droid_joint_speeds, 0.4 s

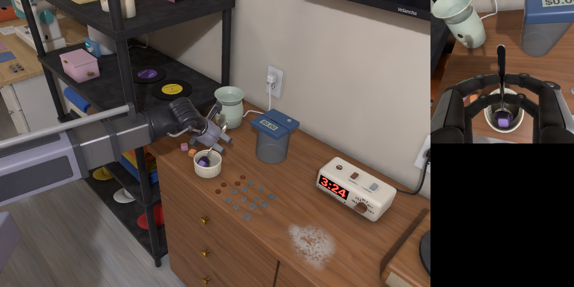R joints 56 59 62 21 -54 67, 524 -581 98, 57 -33 -75, -61 -78 -12, 4, tips 18 -10 130, 18 10 130, -18 8 130, -18 -9 130. Torso joints 798. Camera -356 -611 782, 78 3 -62, 4 -100 0

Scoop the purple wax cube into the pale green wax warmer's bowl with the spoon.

[0.00, 0.000, 0.000, 0.00, 0.00, 0.00, 1.00, 0.000, -0.001, 0.003, 0.000, -0.003, -0.001, 0.000, 0.000, 0.000, 0.000, 0.000, 0.000, 0.011]
